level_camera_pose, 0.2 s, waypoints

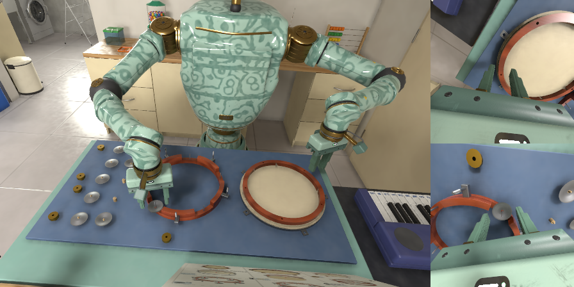R -146 550 420, 0 100 0, -97 0 -25, 56. L 352 506 544, 1 100 0, -93 0 -38, 32. Base. Camera 603, 3 62 78, 100 -5 0
R463638355500600500403500475056 L588626386501600500407500462032 B500500500

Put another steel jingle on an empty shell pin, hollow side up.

R460629360 L588626386500600500407500462032 B499500500
